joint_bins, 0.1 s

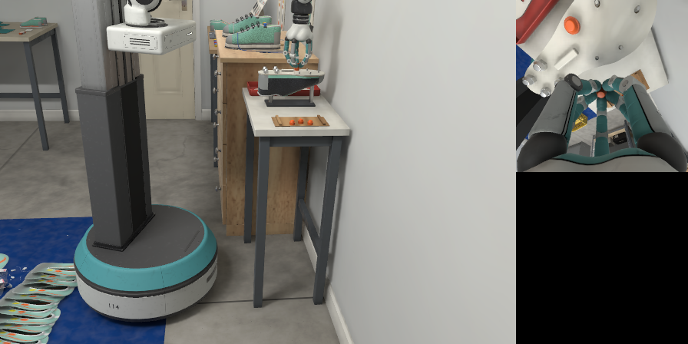R joints -22 35 99 0 45 91, 577 217 999, 0 0 -100, 35 -94 0, 14, tips 0 -16 145, 14 -5 146, 8 11 145, -9 12 145, -15 -5 145. Torso joints 772. Camera 830 -1531 1379, -20 88 -43, 97 23 3

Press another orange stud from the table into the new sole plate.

124 132 125 127 127 129 1 128 128 128 128 128 128 128 128 128 128 128 128 128 128 128 128
